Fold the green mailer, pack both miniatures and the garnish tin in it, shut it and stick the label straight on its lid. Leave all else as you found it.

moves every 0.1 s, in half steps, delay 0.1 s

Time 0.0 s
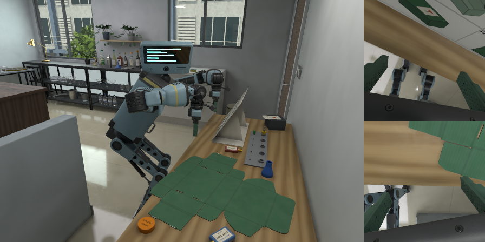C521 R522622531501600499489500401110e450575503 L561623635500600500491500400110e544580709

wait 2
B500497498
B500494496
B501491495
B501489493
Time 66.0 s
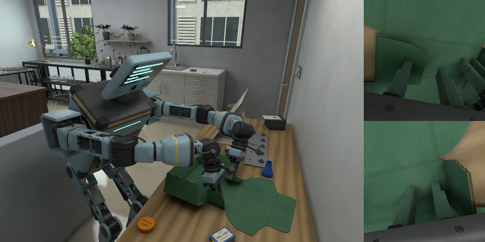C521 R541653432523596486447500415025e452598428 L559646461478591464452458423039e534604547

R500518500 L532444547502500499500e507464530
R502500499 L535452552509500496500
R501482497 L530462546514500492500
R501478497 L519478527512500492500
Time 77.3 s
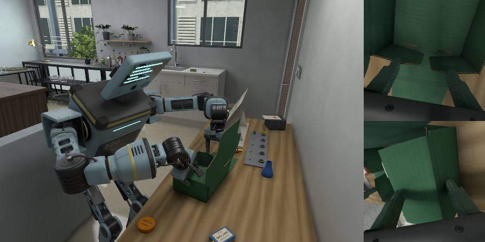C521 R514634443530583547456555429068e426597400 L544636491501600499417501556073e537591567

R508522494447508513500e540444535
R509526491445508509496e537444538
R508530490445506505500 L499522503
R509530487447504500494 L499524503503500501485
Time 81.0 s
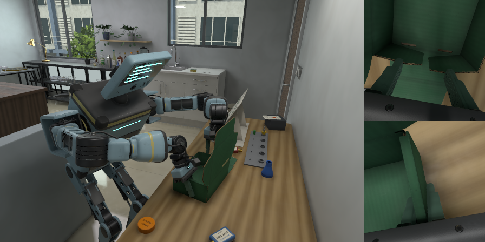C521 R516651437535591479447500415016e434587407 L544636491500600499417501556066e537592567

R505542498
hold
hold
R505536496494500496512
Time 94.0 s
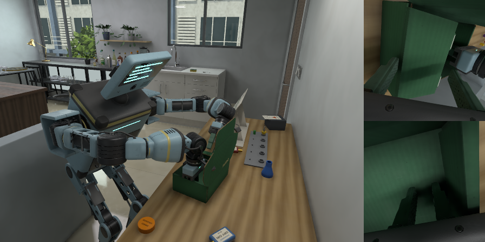C521 R516653448501600500448501415025e445592418 L538631485464571440463430439080e535604590

L501500497
hold
hold
L506506499502500499500
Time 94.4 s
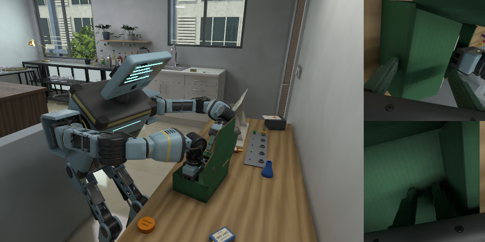C521 R516653448501600500448501415025e445592418 L538631485463570438464428440080e535604591

L510512498509500496488
L509520496521500488500
L505524496532500479489e509466461
L504524494540498471500e508456450
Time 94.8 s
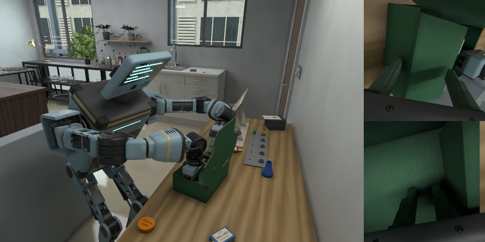C521 R516653448501600500448500415025e445592418 L539634485466576444461435435068e536603588

L505522491539494465500e506456449
L509522491534492458500
L511526495532492455494
L514532496530494454500
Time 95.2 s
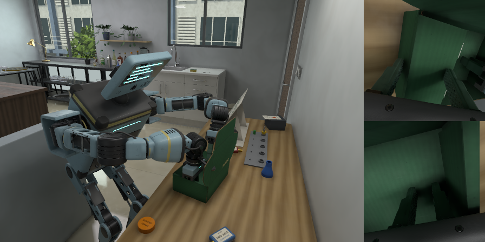C521 R516653448501600500448501415025e445592418 L539638484489594467451466420065e537594578

L515534495525496454495
L520534495512496459500
L522534495499498468494
L519532503491500475496e501504513
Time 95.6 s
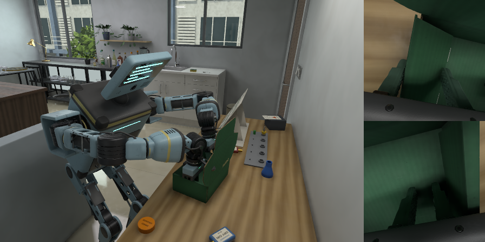C521 R516653448501600500448501415025e445592418 L543645483525595483449499414048e537591568

L514528511489500481490
L511522515493500490467
L510518513
L509512511
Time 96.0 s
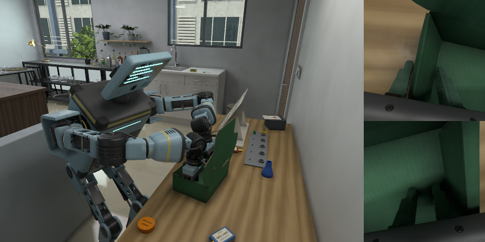C521 R516653448501600500448501415025e445592418 L544649485536590478448499414030e537592572

hold
hold
hold
hold
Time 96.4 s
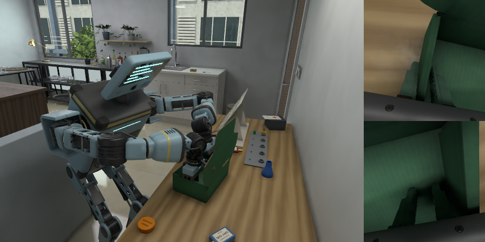C521 R516653448501600500448501415025e445592418 L545650486537590477449499414018e537592573

hold
hold
hold
hold
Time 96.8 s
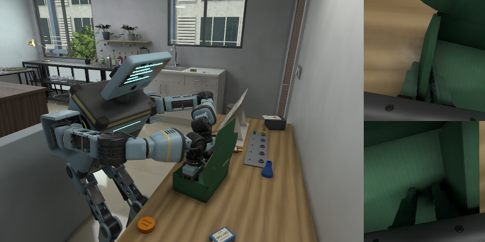C521 R516653448501600500448501415025e445592418 L545650486537590477448499414018e537592573

hold
L505510502
L506514504501500502493
L505524502503500501495
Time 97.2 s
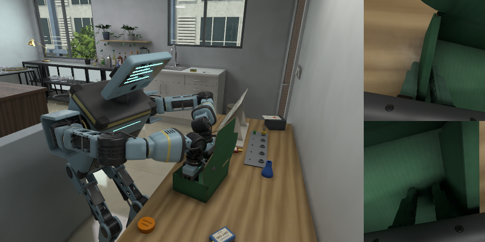C521 R516653448501600500448501415025e445592418 L545650486536590477448499414017e537592574

L504530500
L504534498
L504536498501500502500
L504536498
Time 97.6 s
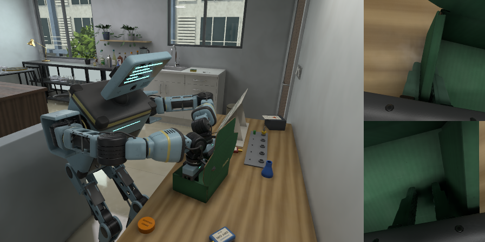C521 R516653448501600500448501415025e445592418 L546652486537590478449500414013e537593573

L504532498501502502493
L504532498501502502493
L503532497500502500494
L502532495500502500495
